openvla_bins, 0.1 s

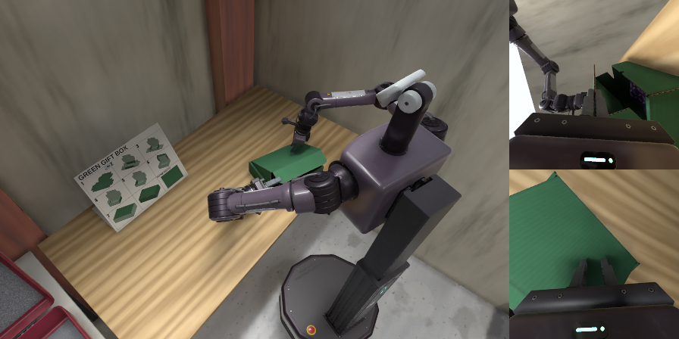R 184 -106 1581, -22 56 80, 16 -79 59, 26. L 100 47 1436, 86 -38 33, -20 35 91, 2. Base. Camera 2073, 1 -64 -77

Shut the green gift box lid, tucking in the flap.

128 128 128 128 128 128 61 127 130 130 140 123 132 0 128 128 128
